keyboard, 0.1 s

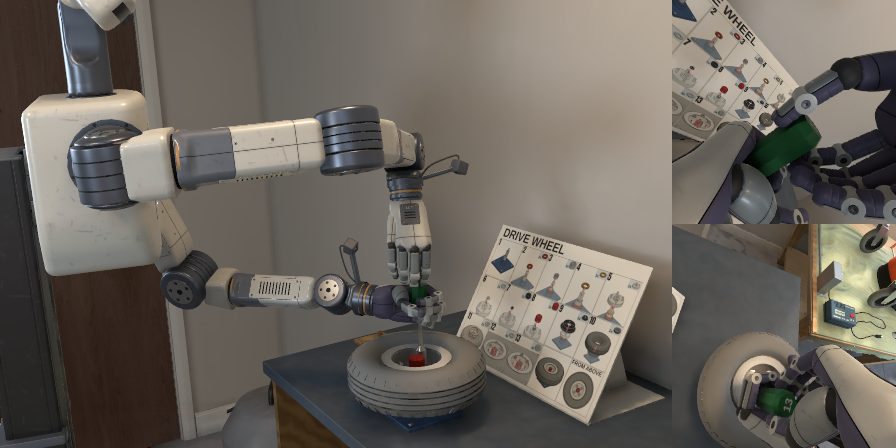R 124 455 1463, 0 94 34, 2 34 -94, 26, tips 15 27 124, 21 68 126, 4 67 125, -13 62 122, -28 63 110. L 153 509 1413, 48 3 -88, -88 -5 -48, 11, tips 15 -7 125, 19 -32 83, 6 -33 82, -9 -30 79, -18 -32 71. Base. Camera 1562, -1 24 97, 100 6 0

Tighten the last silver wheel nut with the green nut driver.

R> x14 thumb -1 -6 2 index 1 5 2 middle 0 2 2 L> x1
